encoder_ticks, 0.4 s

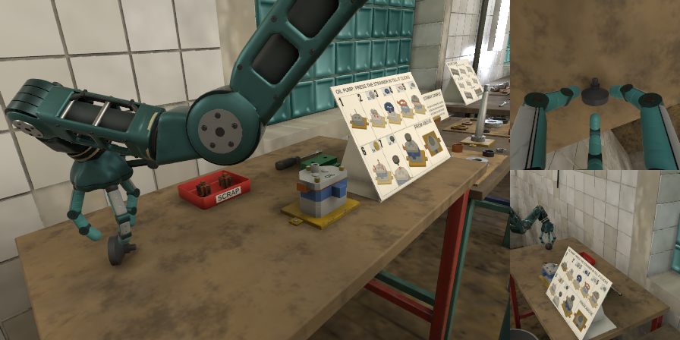R joints -47 34 71 -41 -107 -92, 450 297 71, 0 0 -100, -61 79 0, 53, tips 0 -35 152, 30 17 153, -31 18 153. Torso joints 758. Base. Camera -118 351 346, 79 -51 -34, -56 -82 -8
1511,2434,2852,1576,826,997,53,0,-35,152,30,17,153,-31,18,153,758,0,0,2048

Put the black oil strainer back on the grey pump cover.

1510,2430,2786,1589,879,1047,54,0,-35,153,31,18,153,-31,18,153,758,0,0,2048
